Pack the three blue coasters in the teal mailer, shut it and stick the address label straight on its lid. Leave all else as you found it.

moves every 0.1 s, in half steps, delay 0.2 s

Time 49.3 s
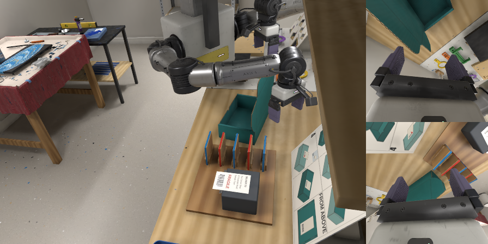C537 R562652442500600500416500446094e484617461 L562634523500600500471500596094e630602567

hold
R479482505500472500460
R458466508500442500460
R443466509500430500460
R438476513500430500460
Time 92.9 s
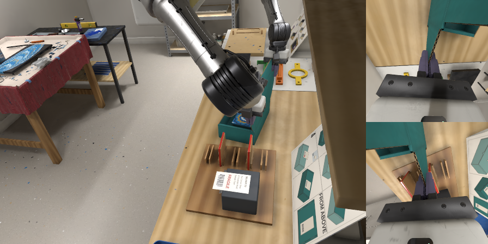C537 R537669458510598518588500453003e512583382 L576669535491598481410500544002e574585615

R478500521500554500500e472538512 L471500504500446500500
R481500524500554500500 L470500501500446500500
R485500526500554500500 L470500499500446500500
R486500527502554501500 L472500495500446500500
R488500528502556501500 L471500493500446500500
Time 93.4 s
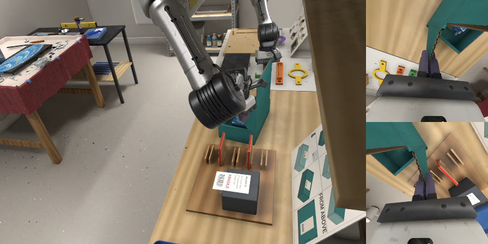C537 R532669463518598511555500417003e504593384 L569669536501598479400500496002e567590620

R491500530500554500500e489544534 L471502490500446500500
R493502532498554499500e491544538 L472502488498446499500
R493502532498554496500e486546541 L471504485497446498500
R492504533499554494500e483548546 L471506485495446494500
R495506533498552489500e482550548 L471508485493448493500
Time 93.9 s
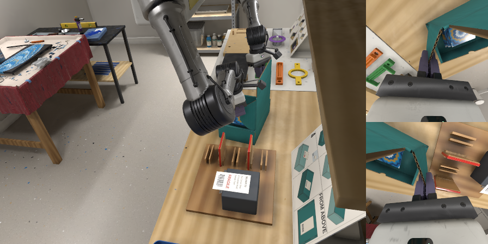C537 R529669471522598501508499400003e499605392 L561669534512598482415501447002e558598621

R496508534497552486500e478550553 L472510484491450489500
R496512534497550483500e476548556 L471512483487450487500
R495514533497546479500e473544557 L471516485484452484500
R491518528495538475500e472538551 L473520489482462480500
R489522524493528471500e473532547 L475522495481472478500
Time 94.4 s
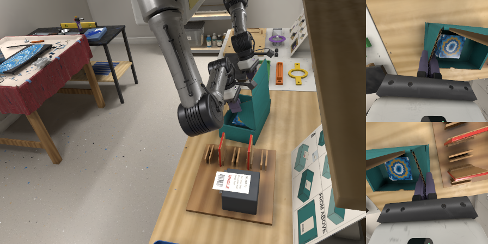C537 R528672479531594485460499408003e493618406 L554672530530594483449501414002e546610618

R485524519491518470500e476526542 L476526500482482476500
R484528516489510470500e478520536 L479528505483490472500
R483530510487504469500e482518534 L481530506484496470500
R483532508485500468500e483516532 L483532508484500470500
R484532506484500470500e485516533 L484534509485500468500
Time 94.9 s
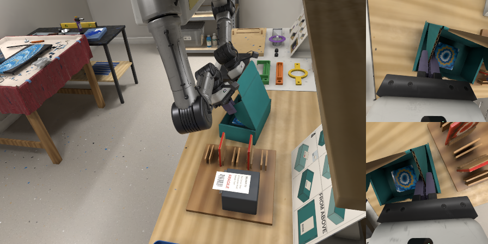C537 R525678484552580470444506418003e487626418 L548678530555579475467494406002e531616618

R486530507486500471520e486514534 L486532507488500472500
R491520506492500483500 L489520505492500483500
hold
R500500500500500500500
hold
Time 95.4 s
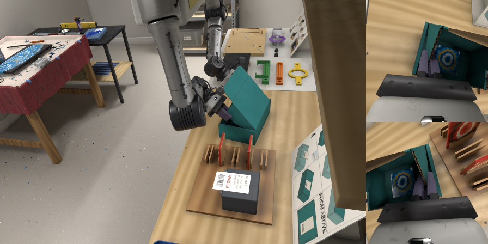C537 R522684486569562462445509417011e484630426 L545684531572561467465491407002e521619618

hold
hold
hold
R475478515502498501500
R454454529503496502477e452508506
R446438543510490510500e430506503
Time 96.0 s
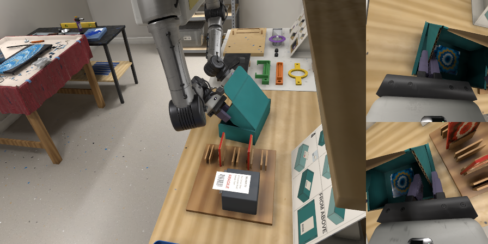C537 R522684486569562461445509417023e483630426 L545684531572561467465491407002e521619618

R456428550519484515500e448502494
R474418552526478518500e485496487
R490414554531474519500e512496486
R510412553533470520500e530494489
R527414550533470520500e543494490
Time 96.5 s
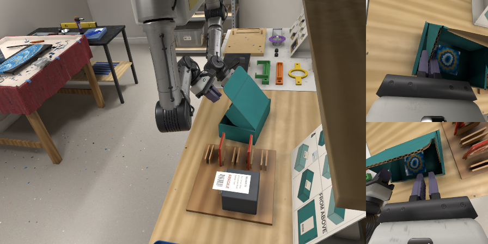C537 R511665499564574482456517412007e473631426 L545684531572561467465491407002e521619618

R546430539529476515500e553492490
R555454525522480510500e554488488
R553484512515488506500e543488483
R540506501509494504500
R517522500
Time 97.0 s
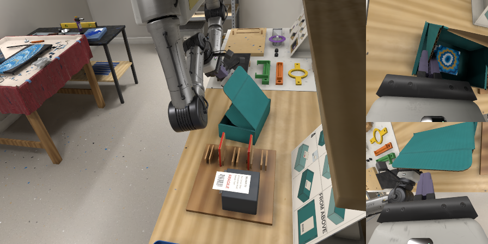C537 R521648509554583516473535410000e484629423 L545684531572561467464491407002e521619618

R494526505
R483530508
R483530508 L500502500501500503520
R491522503 L500502500501500503500
hold
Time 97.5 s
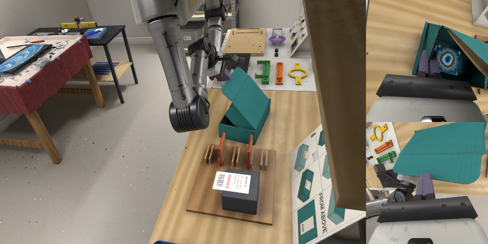C537 R523653510553583519474537411000e485628421 L545684531572561467465491407002e521619618

hold
L501498498
hold
hold
R504504498
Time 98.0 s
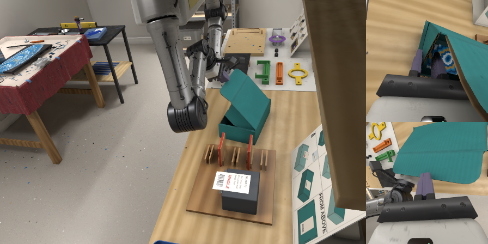C537 R521655511553583519474537411000e484628422 L545685531571562467465491407023e521619618

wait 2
L479480513502502501500
L464462528505504503540e498474535
L482466555514514515540e526452554
L520480570524524526540e560432565
L550494565528536536540e588422555
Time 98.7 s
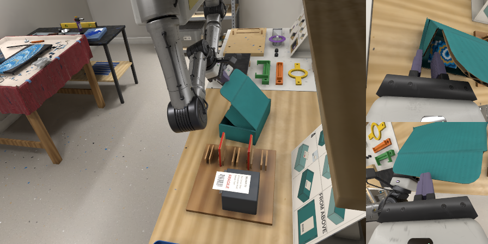C537 R521655510552583519474537411000e484628422 L541681534570563467463492407022e521616622

L558504547530544542540
L561506517526546544540
L555508494521546543540
L551508482517546543539
L545508480513546541500
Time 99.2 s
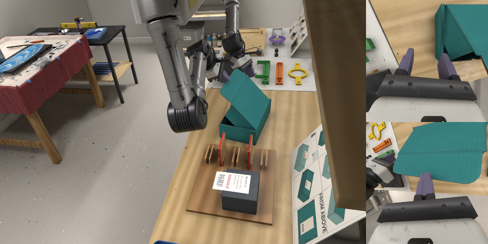C537 R521655510552583519474537411000e484628422 L552679547530590469433496425060e542598633

L543508479509544540500
L539506475506544541500
L538504473503542541500
L533504469498544542500e552500434
L529502464493546546500e534520429
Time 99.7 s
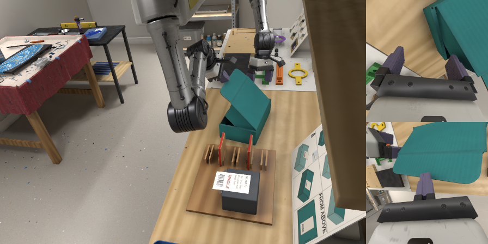C537 R521655510552583519474537411000e484628422 L562681542487596475415476453094e567590620

L524502458490548551500
L523500453486548553500
L517500446483548554500
L501502435483540546500
L485506422483532539500
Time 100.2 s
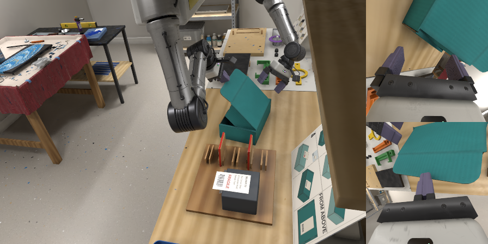C537 R521655510552583519474537411000e484628422 L570682531435574487425434497094e577594599

L469510414486522531500
L458512409489516524500
L454510411493510514500e476524404
L454508415497504508500e477516419
L455508424499502502500e478514437
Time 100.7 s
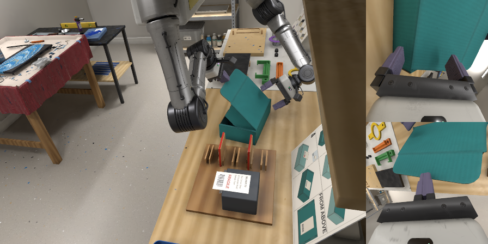C537 R521655511552583519474537411000e484628422 L563684509413549497452415522094e574607566

L455508435e478512451
L460510459
L471512483
L485510497
hold
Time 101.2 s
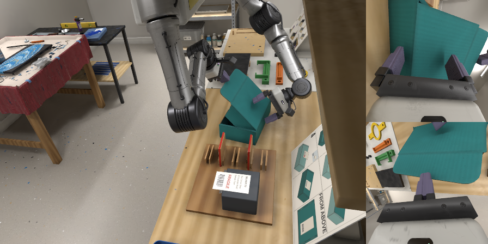C537 R521655511552583519474537411000e484628422 L552686493412547498454415524094e567610550

hold
R501506498498500499500
R497516501496500495500 L493500503
R493528503495500489500 L493500503500500500500
R493536503493500488500e495504504
R497538501493500488500 L495502504500500500500
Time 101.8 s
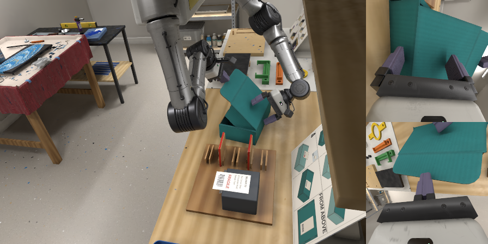C537 R521656511554582519474537411000e483628422 L551687492413548497452415524094e567611550

R505538496494502491500 L495502504500500500500
R508542496494502491500 L492502504500500500500
R511542495494502491500 L491502506500500500500
R508538496 L491502506498500499500
R511536495e507498500 L491502506498500499500
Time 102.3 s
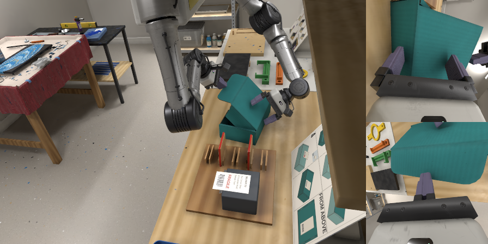C537 R519664512561578515478535409000e480629424 L551687492414551497450417525094e568611552

R512534493500500500500 L491504506499500497500
R516532491503500507500 L491504506498500496500
R518532491505500513500 L491504506496500495500
R518532491510500521500 L491506506496500492500
R516530491512502528500 L488506507495500487500
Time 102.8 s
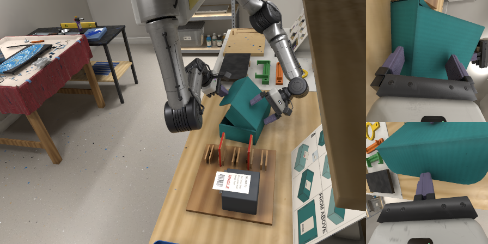C537 R520673511560578516478535409000e481629423 L550687493415553496448419526094e568611554

R509530494514502529500e525490485 L488508507492500480500
R501532498512500528500 L486510507489500478500
R497532501510500524500 L484510509487500477500
R496532502509502518500 L484510509488500475500
R493532503505500511500 L486512507488500475500e510490531
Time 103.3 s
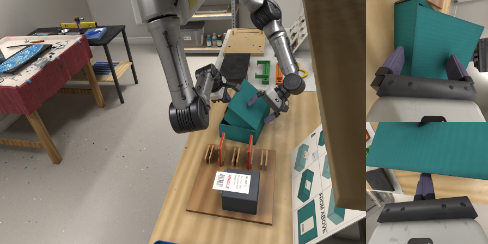C537 R522681510540588525469539413000e485627420 L549688493423563492438428531094e570610561

R493530503 L487512505489502478500
R489524505 L488510507489500478500
R486514507 L489510505489500478500
R482498509 L491512506488500475500
R480482508e492502502 L492514504488500475500
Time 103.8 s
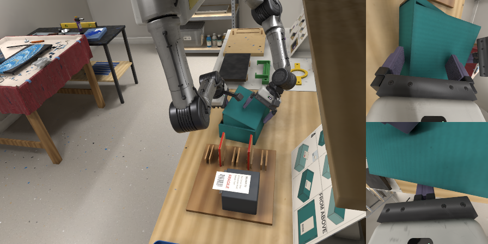C537 R519689511532590529465540415000e485628421 L547690494437576485425446538094e572608568

R475468512e493502500 L494512505488500475500
R476460510e493502500 L494512505488500475500
R478448511e494500498 L494512505486500474500
R482442509e496500499 L494512505487500477500
R489462505 L495508504493500486500
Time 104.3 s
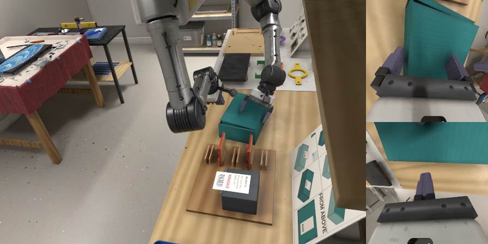C537 R514684514533590529465540415000e482628422 L545692495455586476416468543094e573607573

R496488502
hold
L497504501498500499500
hold
R498498492498498496532 L499500502
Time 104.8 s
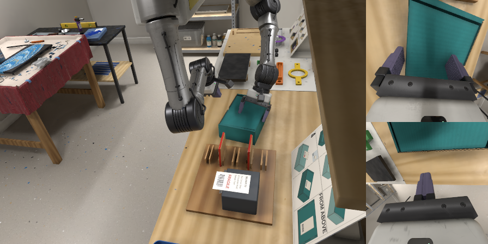C537 R512676515533590529465540415000e481628422 L545693495464589471413479544094e573607576

R493496457484486482500 L503476499500500500500
R487492419468470466500e498476443 L511450495
R485492398460464459500e497466430 L516440491500500500500
R485494393456464458500e492464429 L511452495501500503500
R481498393452464460500e485462434 L504472498
R483500389451466462500e482460437
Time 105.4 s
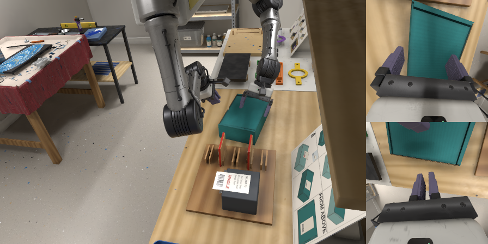C537 R510674501547586519489527404016e481624411 L547685495464589471413479545094e576603578

R481506386447468464500e480458440
R479508384446470466500e480460448
R479512384445474467500e478462454
R481514383442476468500e478466461
R481518386438478470500e470472470
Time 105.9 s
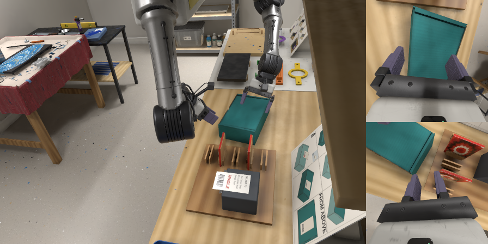C537 R505674474569572502519483403032e476613395 L547681494463588471413478544094e577602579

R480520387437480472500e456476475
R477524388438484474500e462484484
R477526388435486475500e473492494
R481528393435490475500e466500504 L500500500
R479532396435494478500
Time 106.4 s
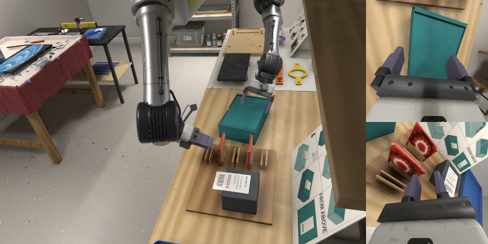C537 R498680440589543484525425438032e467606387 L547682494463588471413478544094e577602579

R479532406440496481500
R485528422448498484500e475522526
R491518453466502489500e477516520
R494508481486502495500
hold
